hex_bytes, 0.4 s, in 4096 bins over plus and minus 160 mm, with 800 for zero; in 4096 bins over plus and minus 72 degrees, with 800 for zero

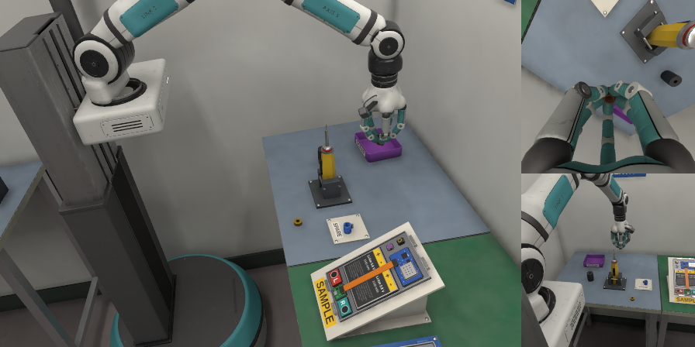R 231 601 909, -1 100 0, 6 0 100, 13, tips 0 -13 146, 15 -4 147, 10 13 146, -9 12 147, -13 -4 146. Camera 776, -8 60 80, 99 14 0

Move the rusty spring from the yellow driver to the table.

785809C9C7FA7FD84CFFF8008008008008008008008008008058108007F0809803
